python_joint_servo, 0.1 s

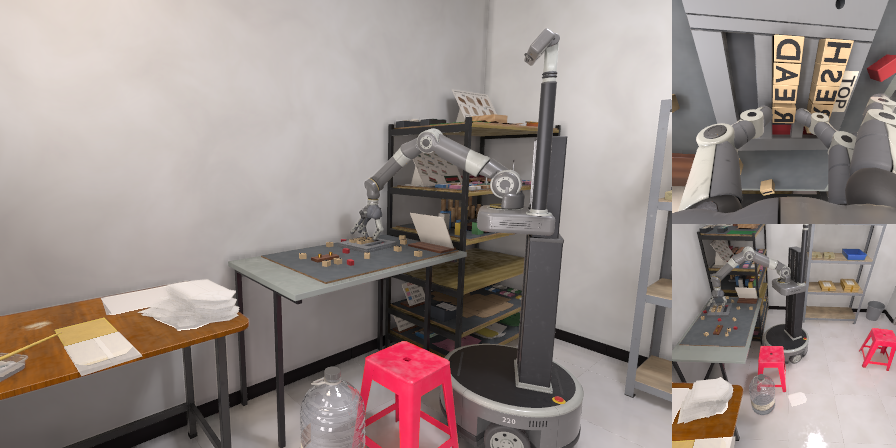R joints 6 55 -14 76 0 55 -13, 719 -168 62, 6 -3 -100, 91 -41 6, 30, tips 0 -28 176, 30 113 167, 0 25 178, -30 109 168. Torso joints 742. Base. Camera 96 1887 491, 37 -91 -17, -93 -37 -1
arm.servo_j([0.097, 0.961, -0.240, 1.329, -0.001, 0.954, -0.223])
arm.gripper.move(0.030)
arm.move_thumb(0.000, -0.028, 0.176)
arm.move_index(0.030, 0.113, 0.167)
arm.move_middle(0.000, 0.025, 0.178)
arm.move_ring(-0.030, 0.109, 0.168)
torso.move(0.742)
base.move(0.000, 0.000, 0.000)

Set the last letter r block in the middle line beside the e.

arm.servo_j([0.096, 0.969, -0.237, 1.326, 0.003, 0.944, -0.218])
arm.gripper.move(0.027)
arm.move_thumb(0.000, -0.026, 0.176)
arm.move_index(0.030, 0.115, 0.166)
arm.move_middle(0.000, 0.023, 0.178)
